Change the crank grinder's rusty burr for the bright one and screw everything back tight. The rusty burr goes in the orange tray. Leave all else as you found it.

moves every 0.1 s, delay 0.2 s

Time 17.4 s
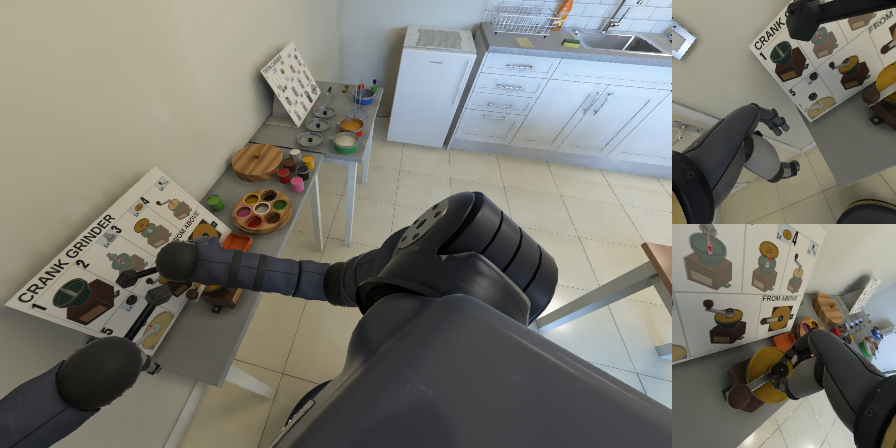C550 R415646334500600501453500588009t516529624i515563625m506544569r490540562l479540556e504623315 L406632276500600500597500476050t515486624i524421625m506420625r490460566l479461560e382571207

R500500500499457500500m500500497r500501497l500501498e522483534
R500500500499464501500
R500500500499474501500m500500497l500501498
R500499500500486500500
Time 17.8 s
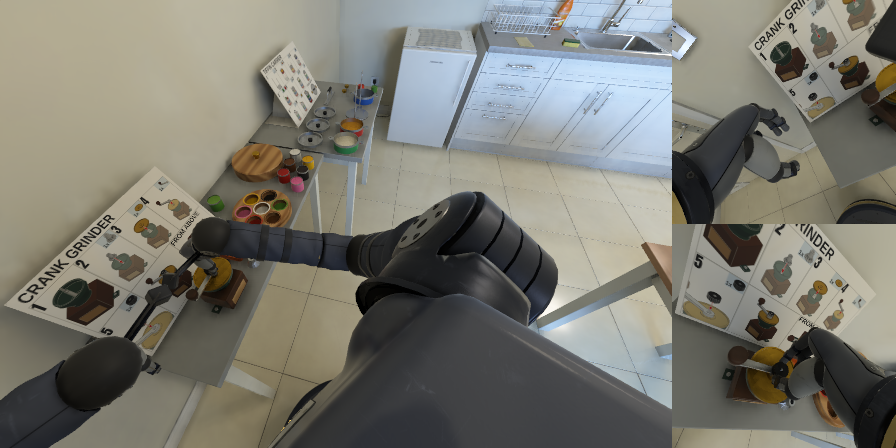C550 R415646334501600500408501539009t516529624i515563626m506544566r490540559l479540554e514618330 L406632276500600500597500476050t515486624i524421625m506420625r490460566l479461560e382571207

Rt502532487m500501498r499501499l500501498
hold
hold
R502500500t501525491i505474489r500501500
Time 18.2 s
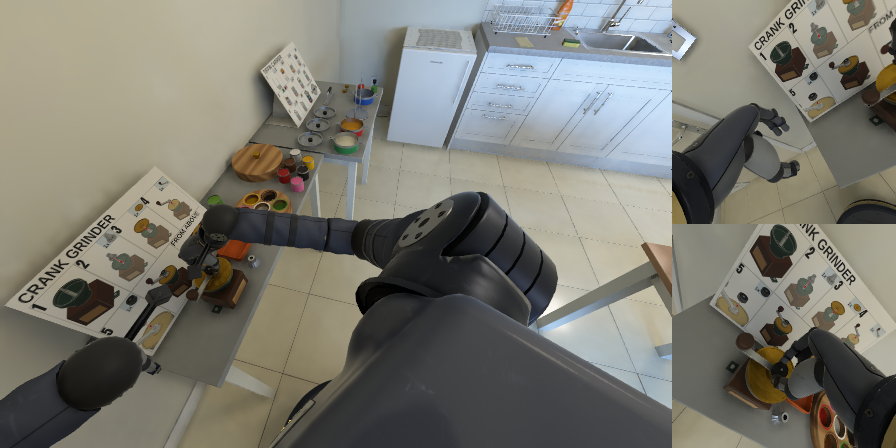C550 R415646334500600501401500515009t517529624i515563626m506544563r490541557l478541551e517615335 L406632276500600500597500476050t515486624i524421625m506420625r490460566l479461560e382571207

R503500499t500509498i502491498r501500500
R506500499t500499500i500501500
R509500497t500497500i500501500r500499500
R512500489t500495500i500501499l500500501
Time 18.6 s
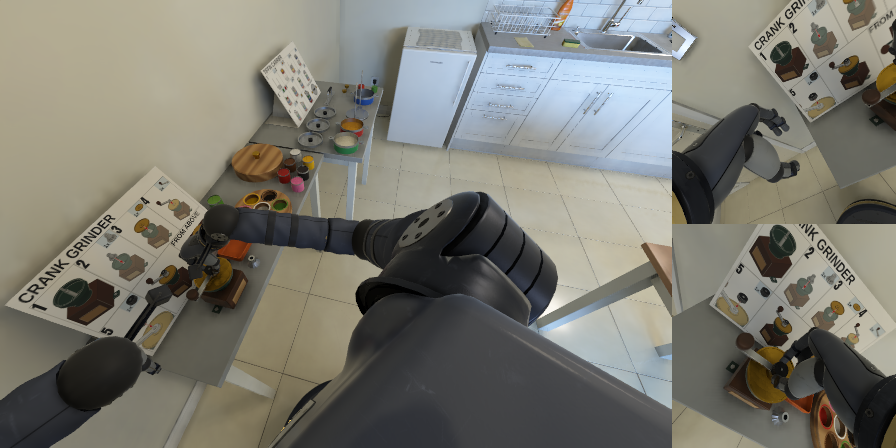C550 R415646334500600500401500515010t517529624i515564626m506545562r490542556l478542551e517615335 L406632276500600500597500476050t515486624i524421625m506420625r490460566l479461560e382571207

R516500482t500494500i500499499
R521501487t499493500i501499498m500499505r500499502l500499501
R523501500i502496498m500499506r500499506l501497503
R518500515m500501507l500499503
